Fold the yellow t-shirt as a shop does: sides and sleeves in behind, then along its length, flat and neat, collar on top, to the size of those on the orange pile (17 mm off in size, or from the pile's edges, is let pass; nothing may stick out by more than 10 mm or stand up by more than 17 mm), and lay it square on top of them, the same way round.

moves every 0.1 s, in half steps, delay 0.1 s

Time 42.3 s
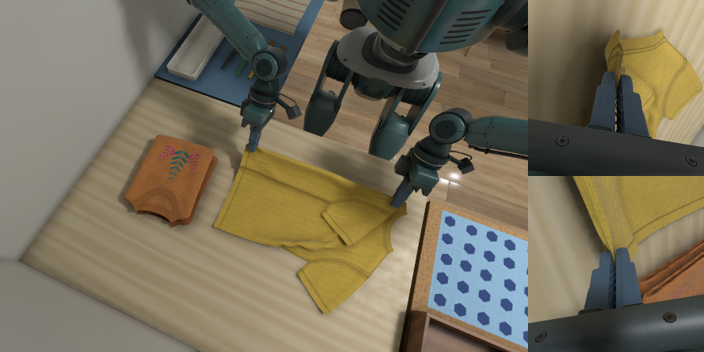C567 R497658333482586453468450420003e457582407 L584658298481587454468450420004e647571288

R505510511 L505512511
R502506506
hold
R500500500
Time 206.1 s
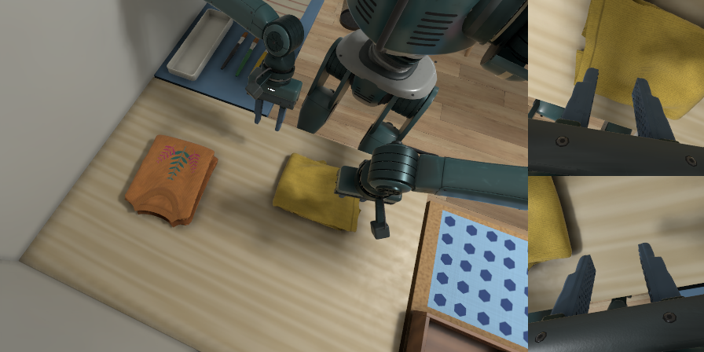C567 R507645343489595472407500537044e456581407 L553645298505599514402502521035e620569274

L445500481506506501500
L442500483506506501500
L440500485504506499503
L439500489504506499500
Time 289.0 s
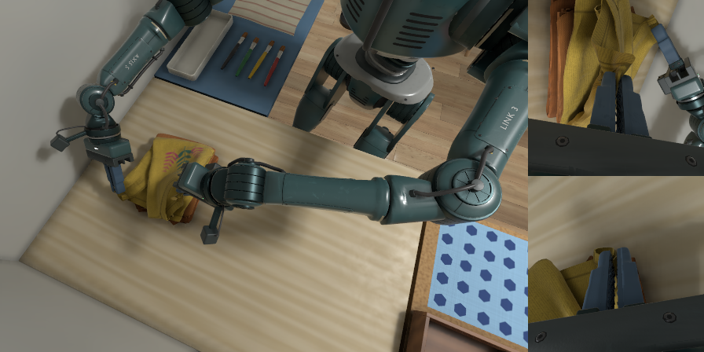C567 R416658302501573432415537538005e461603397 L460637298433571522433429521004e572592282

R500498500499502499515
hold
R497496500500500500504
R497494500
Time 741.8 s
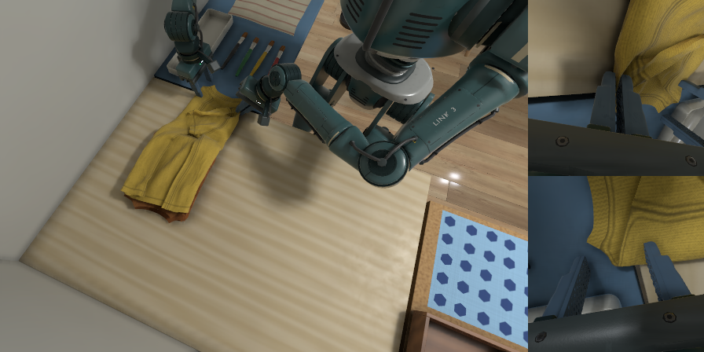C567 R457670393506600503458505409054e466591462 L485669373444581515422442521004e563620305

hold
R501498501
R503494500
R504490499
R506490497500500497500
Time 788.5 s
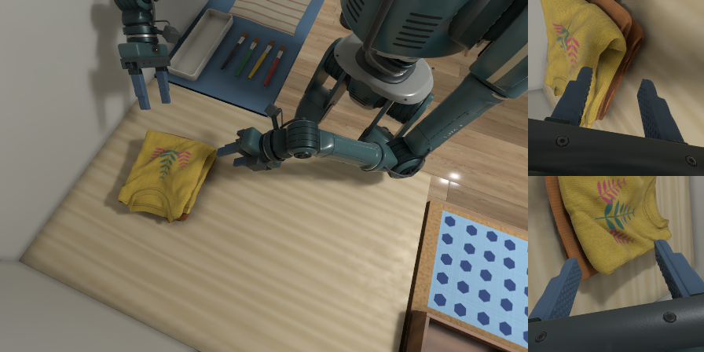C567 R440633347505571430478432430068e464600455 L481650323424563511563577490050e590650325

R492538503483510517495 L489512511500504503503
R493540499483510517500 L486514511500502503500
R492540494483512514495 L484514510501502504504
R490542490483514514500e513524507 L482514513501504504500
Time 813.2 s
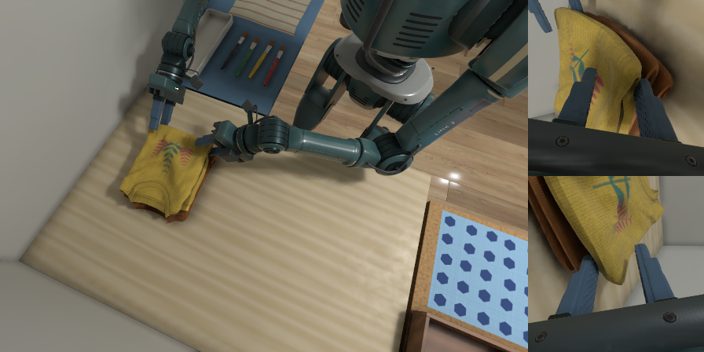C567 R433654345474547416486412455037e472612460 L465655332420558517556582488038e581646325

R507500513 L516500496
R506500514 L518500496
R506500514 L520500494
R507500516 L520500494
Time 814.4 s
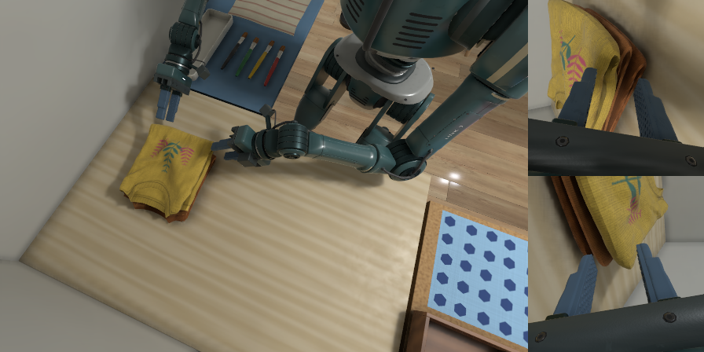C567 R437654352473547416486412455040e474606467 L476655329420558517556582488038e590649323

R503490500504498496504 L506498494
R504476501509494494514 L514492489501500501500
R507462501513490490500 L521488482501502501500
R510454501516488487513 L526486477
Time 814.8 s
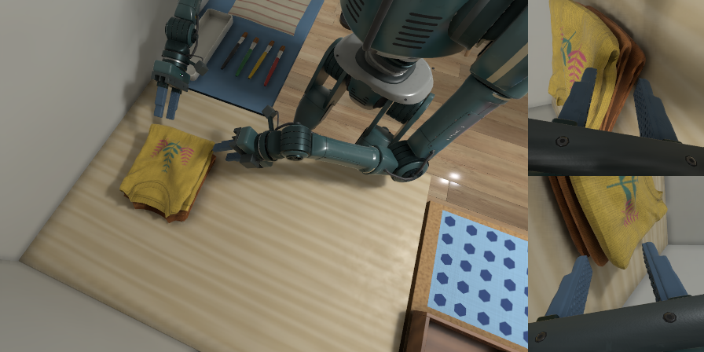C567 R437651353477551417484414451054e472602467 L478654328420557517556582488038e591649322

R513450499517488486500 L526488475501502501500
R516450496518486485509 L524490476501502501503
R516452493518486485500 L523494477501504501500
R516454493518488485506 L520496480501504501500
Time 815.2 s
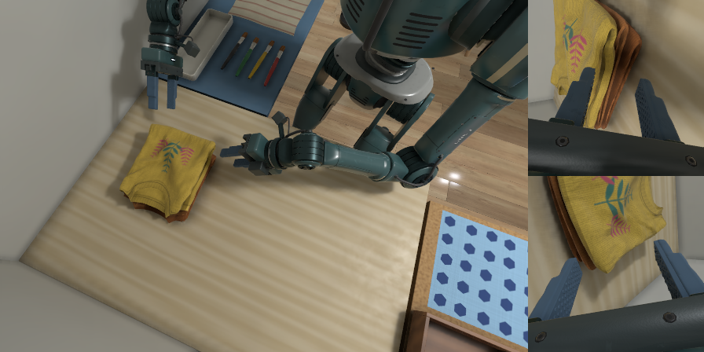C567 R440640352491563423481423439072e468593465 L483651322419556519555583487041e596650318

R514456489517490483500 L520498480501504501500
R513456487518490482507 L518498482501506504500
R511458483518490482500 L516500482501506504500
R511458477518492482506 L514500480500506503504
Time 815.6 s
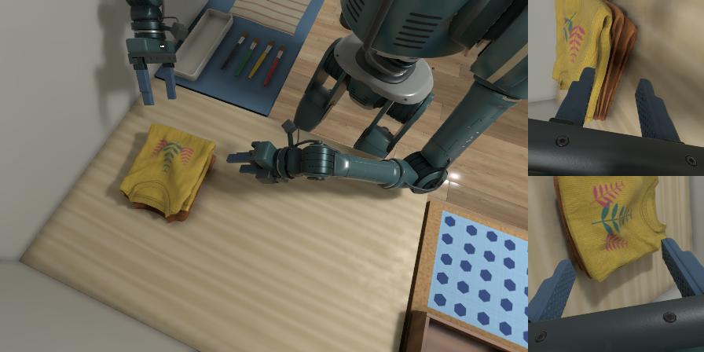C567 R443632350504572430478433429085e465597459 L487651319419555522553584486041e600649315

R511460475518492482500 L514500480500506503500
R511460472517492483506 L513500479501506501500
R510460468517492483500 L510502482503506503500
R510460462518492482506 L509500480501506504503
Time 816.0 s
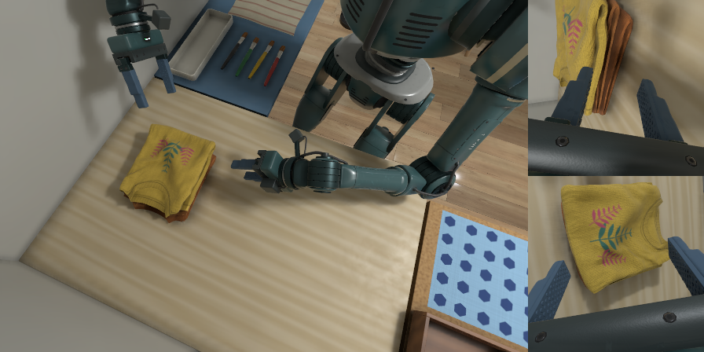C567 R446622344520579442474447419097e460602445 L490651314419553526550585484045e604648312

R510462459518490482500 L507500482500506503500
R510464459517492483505 L506500483500506503500
R507468462516494485500 L503502486501504501500
R506474466513494487500 L503502489501504501500
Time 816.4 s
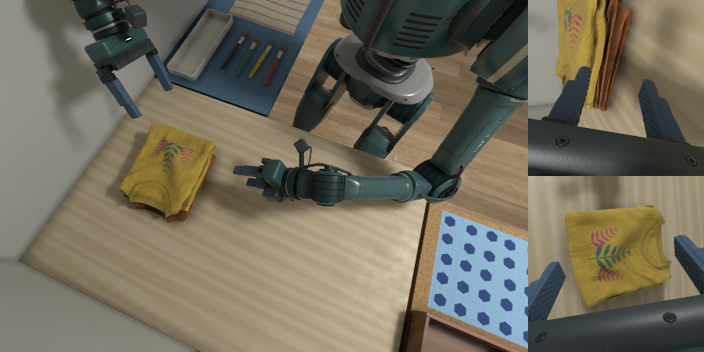C567 R448614336534582455474462411108e456600426 L491651311419551530548586482048e605647309

R504482473509494492500 L501500490
R504488482506496494500
R503494492
L500500500
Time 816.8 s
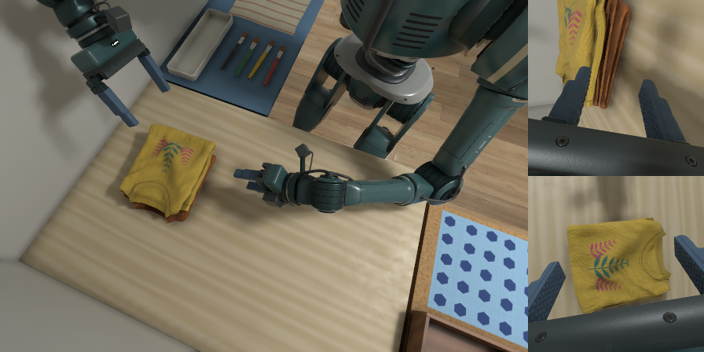C567 R449610330541583461475470408108e456597414 L492651309419550531547586482048e606647308

hold
hold
R503510492503502503493
R509522483507504507474
R514536472513504513500
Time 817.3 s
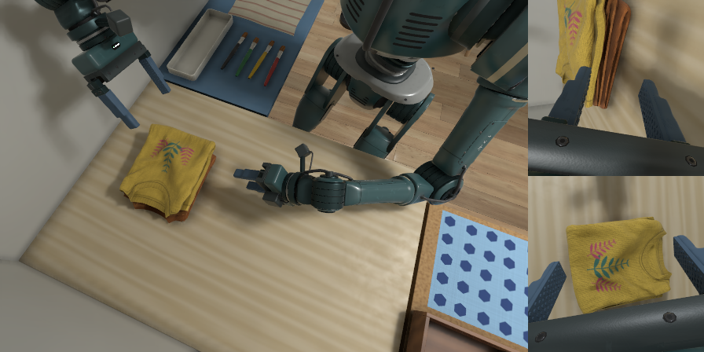C567 R449611330540583462475470408107e456597413 L492651309419550531547586482048e606647308

R517546466515506516467
R520552463517506517500
R519554468518506518467
R516556470517506520500
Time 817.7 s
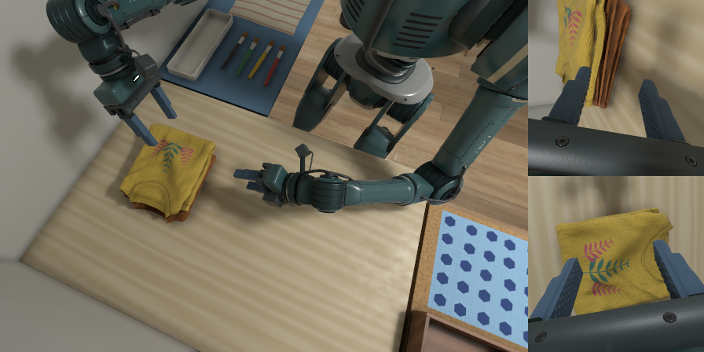C567 R453621322528592471474479406066e457598407 L492651309419550531547586482048e606647308

R514556472515508518467
R513560473517508517500
R511560477518506518471
R510562479517504517500
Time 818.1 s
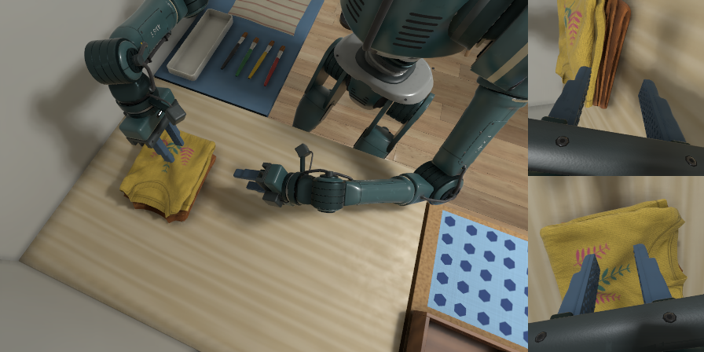C567 R456634316514597482471487405030e459600399 L492651309419550531547586482048e606647308

R509560480515504516483
R507556484514504514500
R506548489510502513500
R504538493506500509500
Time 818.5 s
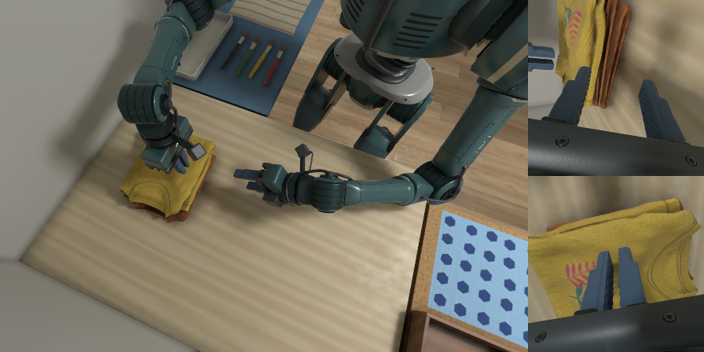C567 R458646313503600494469495405008e463602391 L492651309419550531547586482048e606647308

R501526496504500504500
R500512497503500503500
R500502500501500501503
R500498500500500500503
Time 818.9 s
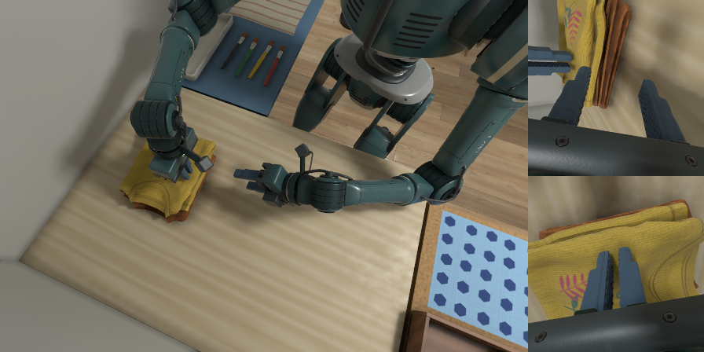C567 R458651312499600496469496405008e465603388 L492651309419550531547586482048e606647308

R500500500500500500503
R500500500500500500497
R500500500
hold
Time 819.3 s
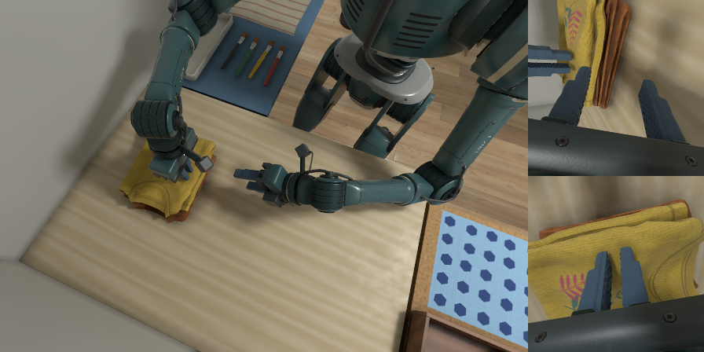C567 R458651312499600497469496405011e465603388 L492651309419550531547586482048e606647308

hold
R500502500
R500506500
R499512501
R499512501
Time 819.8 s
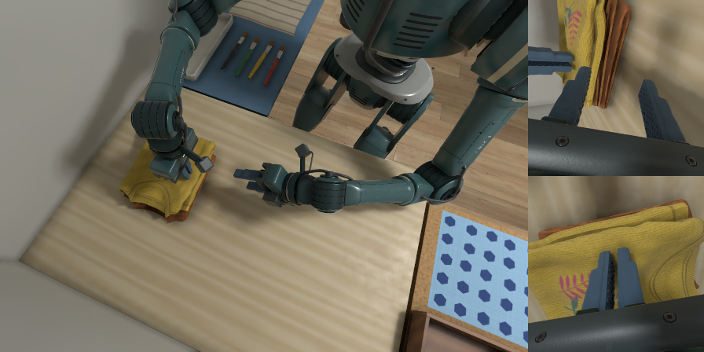C567 R458652312499600497469496405005e465603388 L492651309419550531547586482048e606647308

R499512501
R499512501
R499512501
R499510501
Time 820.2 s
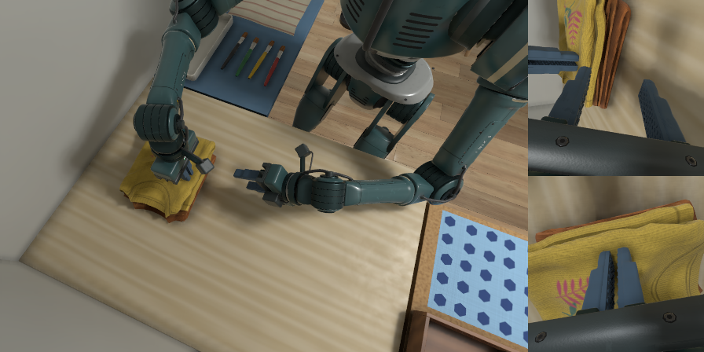C567 R458654312499600496469496405005e465604389 L492651309419550531547586482048e606647308

R497510500
R497508500
R500506500
R500506500
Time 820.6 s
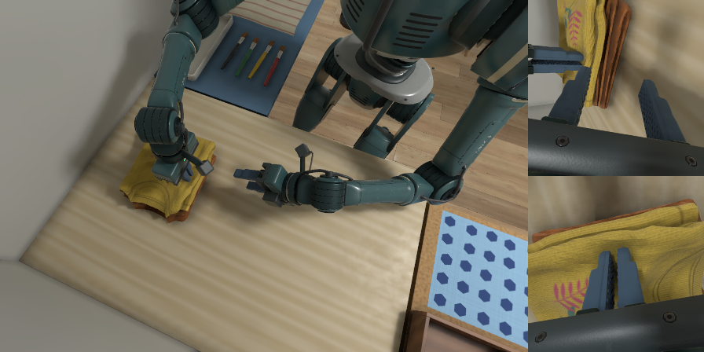C567 R458656312499600497469496405005e465605389 L492651309419550531547586482048e606647308

R497506500
R497506500
R500506500
hold
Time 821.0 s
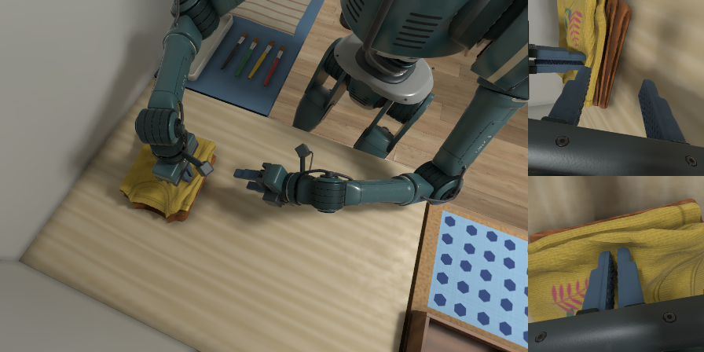C567 R457657312499600496469496405005e465605389 L492651309419550531547586482048e606647308

R500504500
R500506500
hold
R500504500
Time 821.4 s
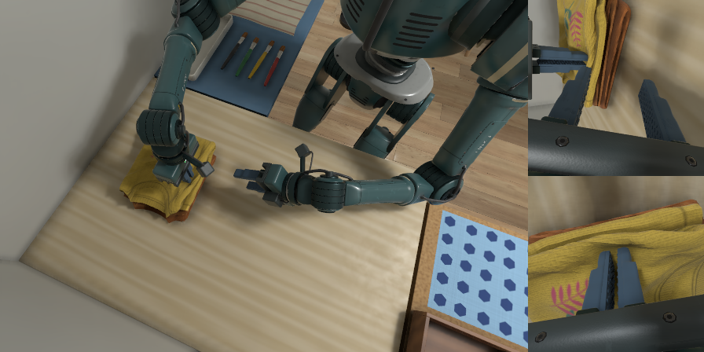C567 R457658312499600496469496405005e465606389 L492651309419550531547586482048e606647308

R500504500
R500506500 L500500500500502500500
R500506500
R500506500
R500508500
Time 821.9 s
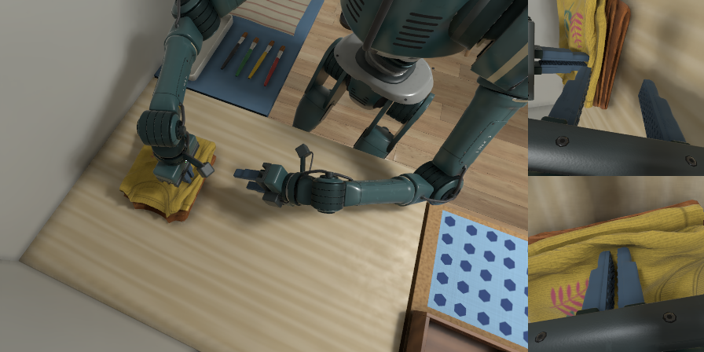C567 R457659312499600496469496405005e466606389 L492651309420550532547586482048e605647307

hold
R500500500
hold
hold
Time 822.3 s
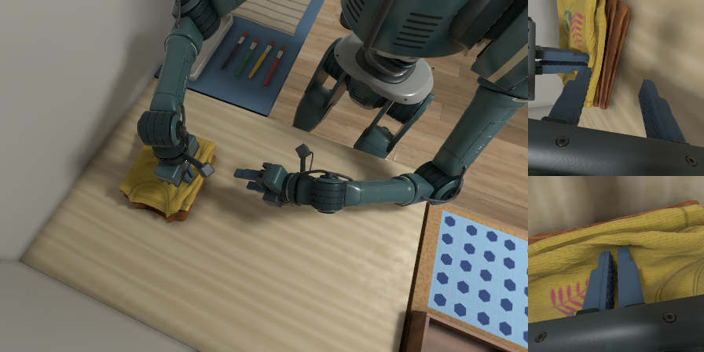C567 R457659312499600496469496405005e466606389 L492651309420550532547586482048e606647307

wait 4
R501492501500498500500
R501480501
R497470503
R494466506
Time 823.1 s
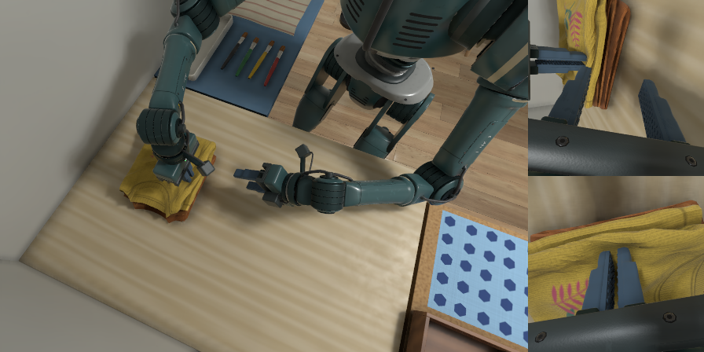C567 R458657312499600497470496405005e465605389 L492651309420550532547586482048e606647307

R489474517
R484490527
R486510523
R491524511
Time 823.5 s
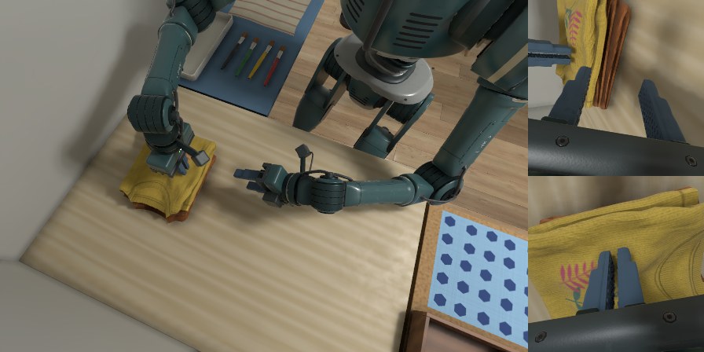C567 R455652316499600496470496405005e463603392 L492651309420550532547586482048e606647307

R497528506
R499526501
R500520500
R500514500
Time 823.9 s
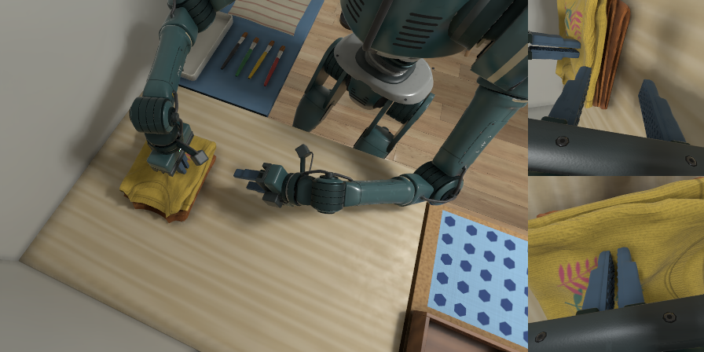C567 R454657317499600496470496405005e463605394 L492651309420550532547586482048e606647307

R500510500
R500510500
hold
R500504500
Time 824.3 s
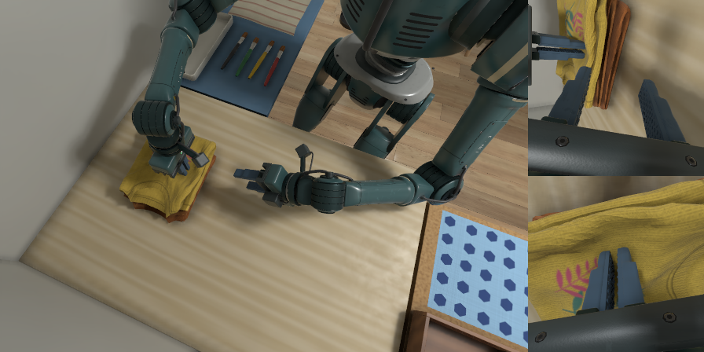C567 R454659317499600496470496405005e463606394 L492651309420550532547586482048e605647307

R500494500
R501480501
R499468504
R496464510
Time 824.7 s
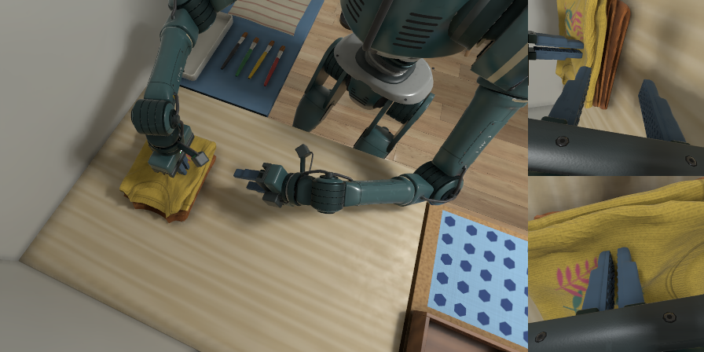C567 R454657317499600496470496405005e463605394 L492651309420550532547586482048e606647307

R491474523
R489490531
R490510527
R494524514
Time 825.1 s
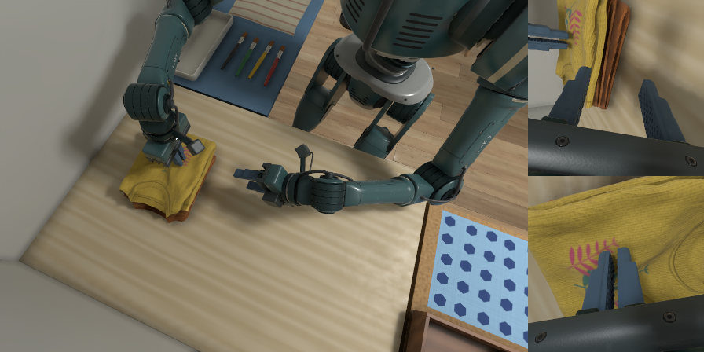C567 R453652322499600496470496405005e461603398 L492651309420550532547586482048e606647307

R497528506
R500526503
R500520500
R500516500
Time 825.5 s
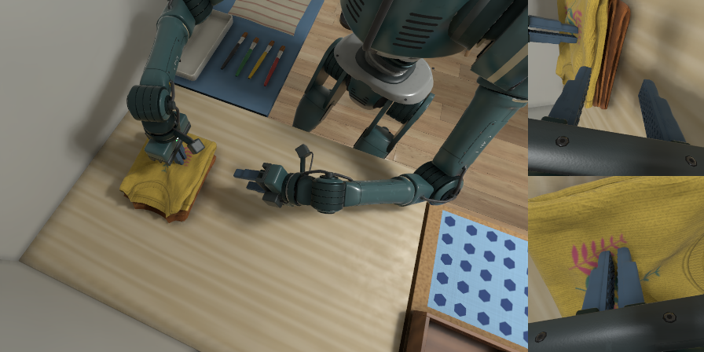C567 R452657324499600496470496405005e461605400 L492651309420550532547586482048e606647307

R500510500
R500508500
hold
hold
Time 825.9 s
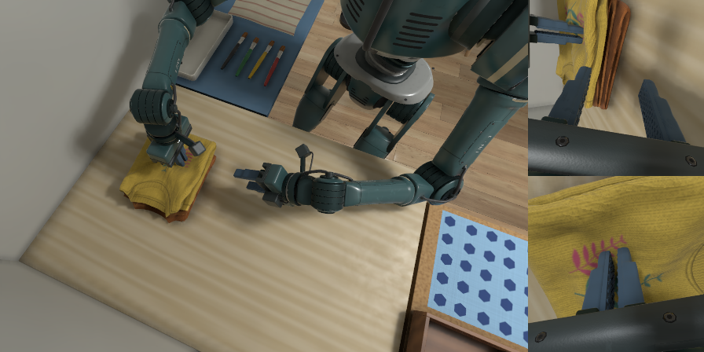C567 R452659324499600496470496405005e461606400 L492651309420550532547586482048e606647307

R500492500
R500480500
R499468501
R496464507
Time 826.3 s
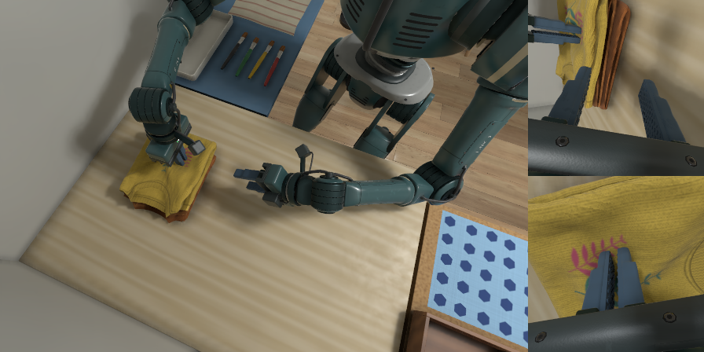C567 R452657324499600496470496405005e461605400 L492651309420550532547586482048e606647307

R487474515
R483490523
R484508518
R491524511
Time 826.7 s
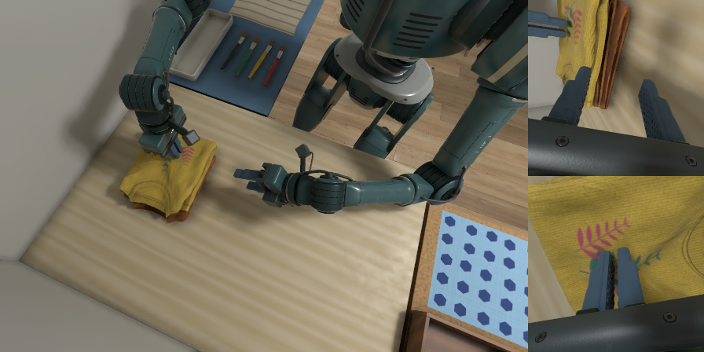C567 R450652326499600496470496405005e459603403 L492651309420550532547586482048e606647307

R499530504
R500528500
R500520500
R500514500
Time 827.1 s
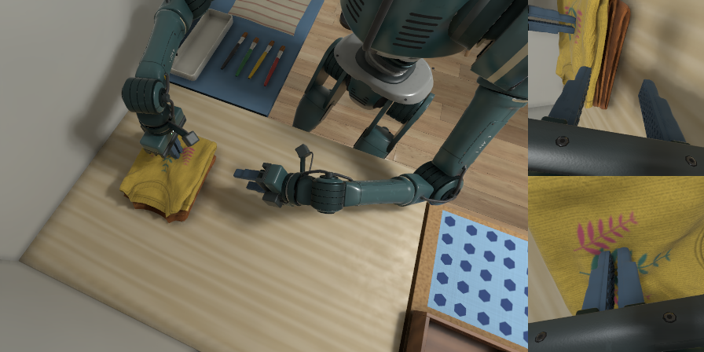C567 R449656328499600496470496405005e459605404 L492651309420550532547586482048e606647307

R500510500
R500508500
hold
hold
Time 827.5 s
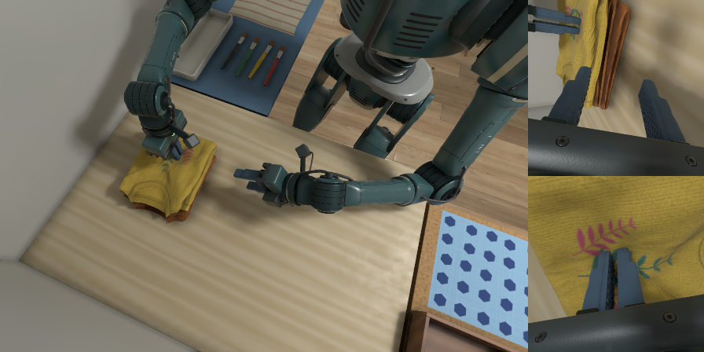C567 R448659328499600496470496405005e460605404 L492651309420550532547586482048e606647307

R501494501
R501480501
R499468501
R494464503
R487474513
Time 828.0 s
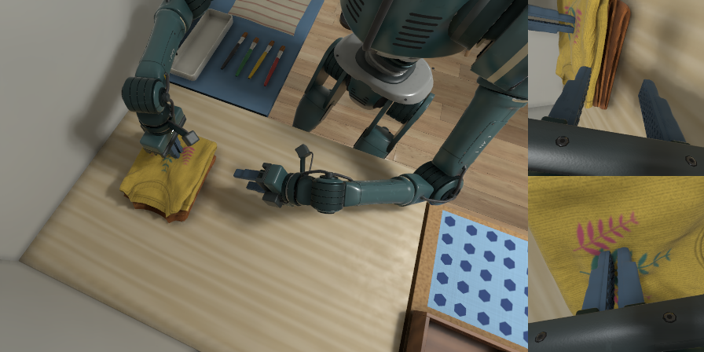C567 R448655328499600496470496405005e459604405 L492651309420550532547586482048e606647307

R482490518
R484510515
R491524508
R497528503
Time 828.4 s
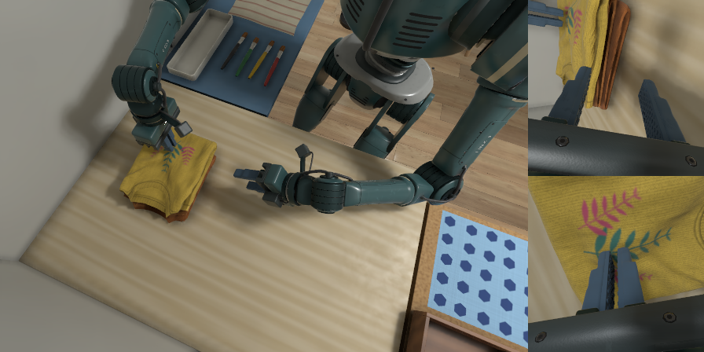C567 R446652331499600496470496405005e458603407 L492651309420550532547586482048e605647307

R499526501
R500520500
R500514500
R500510500
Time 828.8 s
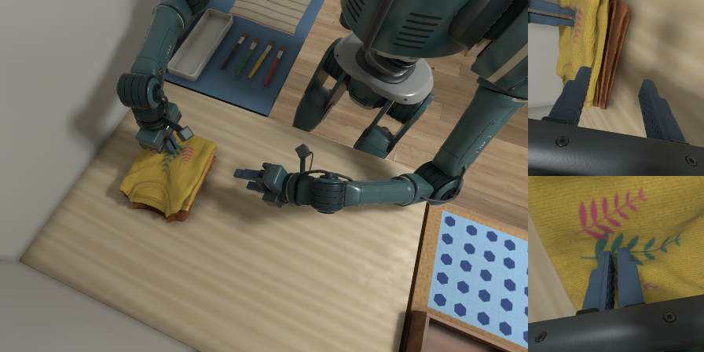C567 R445658331499600496470496405005e459605408 L492651309420550532547586482048e606647307

R500508500
hold
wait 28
R501494501501500499500
R500482503
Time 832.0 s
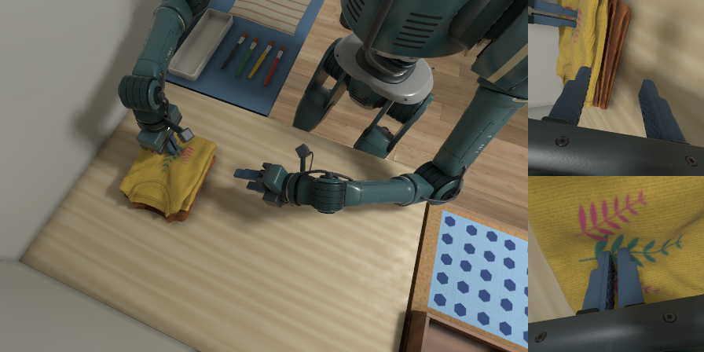C567 R445659331499600496470496405005e459605407 L492651309420550532547586482048e606647307

R496470507e497494503
R489464514
R477470525
R464480535
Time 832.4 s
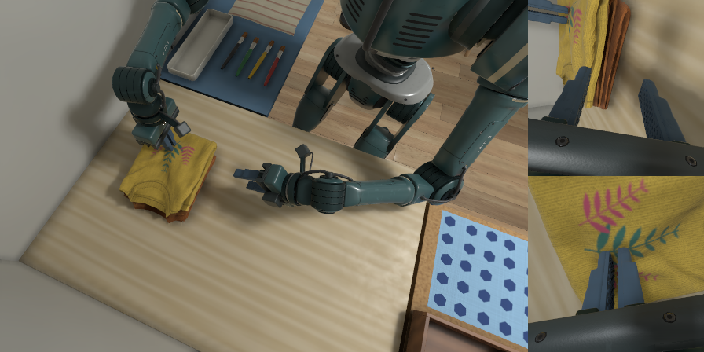C567 R444654332499600497470497405005e458603409 L492651309420550532547586482048e606646307

R460492542
R460500542
R469510531
R480518520
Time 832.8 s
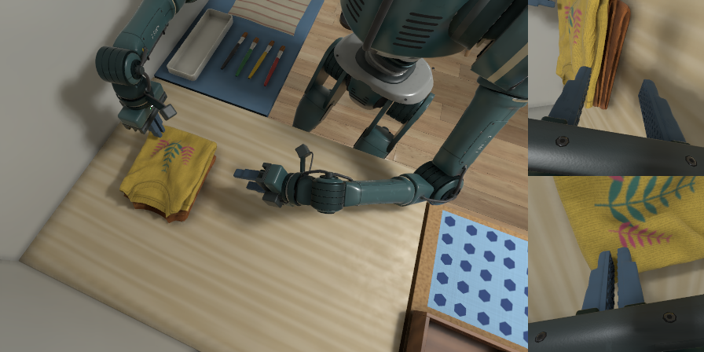C567 R436651341499600497470497405005e457601415 L492651309420550532547586482048e606646307

R491522508
R497524503
R501522499
R503520497
